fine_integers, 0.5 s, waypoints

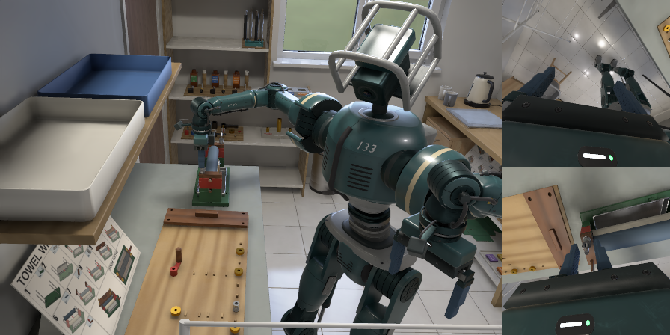R 275 -543 186, 1 0 -100, -51 -86 0, 28. L 298 388 370, 0 0 -100, 0 -100 0, 110. Base. Camera 864 690 887, -48 -74 -47, -85 53 4
27474,-54252,18593,30297,-8238,89,2819,29793,38784,37048,-31410,-7,-3,11000,0,0,0

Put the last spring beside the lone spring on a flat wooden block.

29759,-46260,22988,30285,-8246,-35,3219,29742,38829,37010,-31414,-8,-5,11000,-5,1,0
